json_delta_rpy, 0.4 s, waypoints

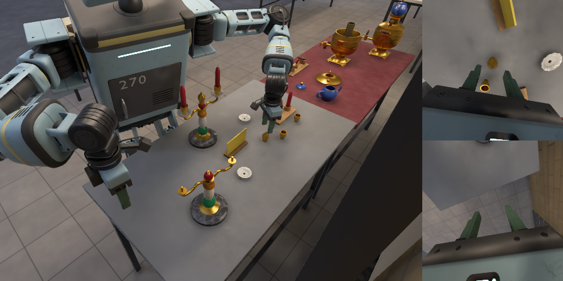R 498 -222 1042, 1 -1 -100, 99 14 1, 54. L 301 424 844, 0 0 -100, -96 28 0, 49. Base. Camera 932 -219 1565, -64 37 -68, 50 87 0

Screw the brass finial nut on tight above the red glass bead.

{"right": {"position": {"x": 0.0, "y": 0.1, "z": 0.1}, "rotation": {"roll": -0.1, "pitch": 0.0, "yaw": 0.0}}, "left": {"position": {"x": -0.2, "y": 0.1, "z": -60.7}, "rotation": {"roll": 0.0, "pitch": 0.1, "yaw": -0.5}}, "base": {"forward": 0.1, "left": 0.1, "turn_left": 0.0}}
